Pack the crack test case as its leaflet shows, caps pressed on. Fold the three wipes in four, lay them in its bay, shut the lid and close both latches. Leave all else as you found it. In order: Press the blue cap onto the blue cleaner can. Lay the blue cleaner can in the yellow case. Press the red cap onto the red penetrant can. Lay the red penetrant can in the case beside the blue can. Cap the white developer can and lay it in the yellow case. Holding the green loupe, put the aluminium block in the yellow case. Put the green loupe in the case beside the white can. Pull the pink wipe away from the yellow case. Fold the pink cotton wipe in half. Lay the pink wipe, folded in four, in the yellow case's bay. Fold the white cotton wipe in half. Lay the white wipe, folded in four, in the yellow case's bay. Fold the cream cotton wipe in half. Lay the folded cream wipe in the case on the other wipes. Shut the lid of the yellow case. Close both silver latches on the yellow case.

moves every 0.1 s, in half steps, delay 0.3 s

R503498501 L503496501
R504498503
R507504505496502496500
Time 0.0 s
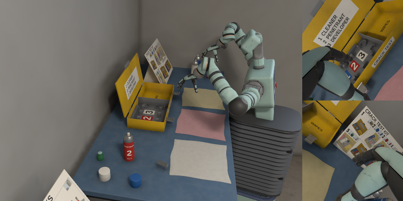C530 R604672699500600500408500539081t513490603i518589604m503590605e653633759 L557684610500600500592500461080t513510603i518411604m503410605e609671540

R510514511488506488500e505512515
R515524517478512482500e512518525
R523532520469516473500e518526536
R530538521461522466500e524530539
R536538518452530461500e531534545
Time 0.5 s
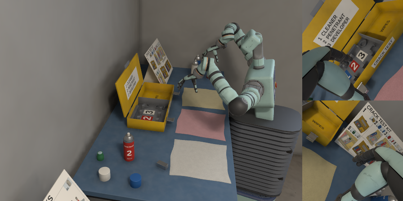C530 R605675700506600493410508542081t513490603i518589604m503590605e655635763 L557684610500600500592500461080t513510603i518411604m503410605e609671540

R538534514442536455500e540540549
R539524512433544451500e549544549
R536512509425554448500e558548549 L504498500
R526496512420562446500e567548545
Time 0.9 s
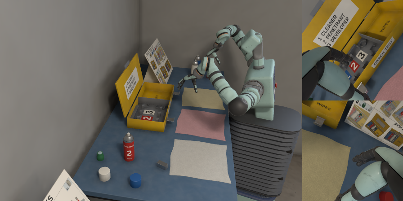C530 R612683703527587458426546549081t513490603i518589604m503590605e662643772 L557684610500600500592500461080t513510603i518411604m503410605e609670540

R512480519416570443500e575544539
R494470532413580438500e580542532
R476462554413586436500e585536523
R461464579413590436500
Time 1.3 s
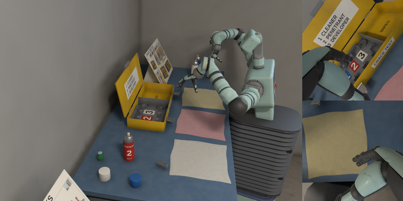C530 R618683703522536409473592529081t513490603i518589604m503590605e677653782 L557685610500600500592500461080t513510603i518411604m503410605e609671540

R453472608413594438500
R454486632416594439500
R465502649420590442500
R480518657421586445500
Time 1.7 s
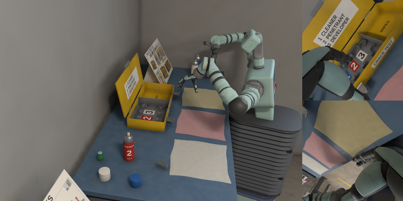C530 R609674717459475412519592465081t513490603i518589604m503590605e697660785 L557684610500600500592500461080t513510603i518411604m503410605e609671540

R499532659427582451500
R516540649434574457500
R529542631442564464500
R536540609452554470500
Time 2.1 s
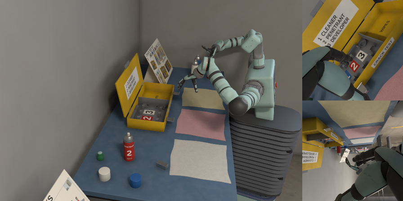C530 R601676753407471479506545411081t513490603i518589604m503590605e715661782 L557684610500600500592500461080t513510603i518411604m503410605e609671540

R536534587462544477500
R531526563471534483500
R522516536482522491500
R512506514493510495500
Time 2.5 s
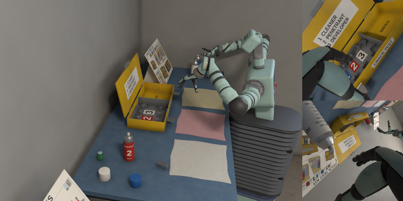C530 R607686781405498530470508405081t513490603i518589604m503590605e724659777 L557684610500600500592500461080t513510603i518411604m503410605e609671540

hold
R502496499500500500500
hold
hold
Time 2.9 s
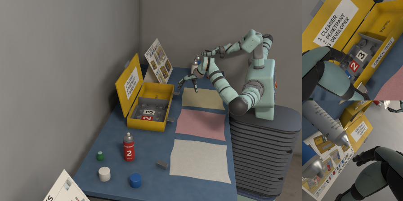C530 R611690789410509542457500410081t513490603i518589604m503590605e726658775 L557684610500600500592500461080t513510603i518411604m503410605e609671540

hold
hold
R504494498
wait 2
R501496497
hold
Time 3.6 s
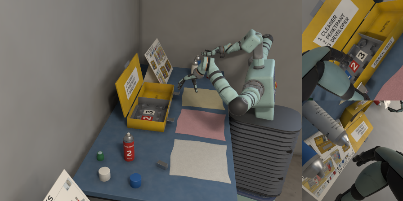C530 R611690789410509542457500409081t513490603i518589604m503590605e727658775 L557684610500600500592500461080t513510603i518411604m503410605e609671540

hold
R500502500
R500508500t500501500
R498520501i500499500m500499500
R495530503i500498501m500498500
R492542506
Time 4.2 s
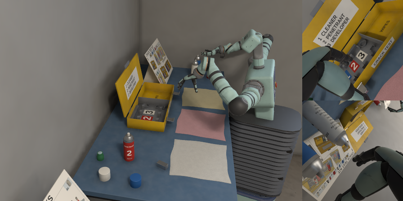C530 R611690789410509542458500409081t513490603i518589604m503590605e726658775 L557684610500600500592500461080t513510603i518411604m503410605e609671540

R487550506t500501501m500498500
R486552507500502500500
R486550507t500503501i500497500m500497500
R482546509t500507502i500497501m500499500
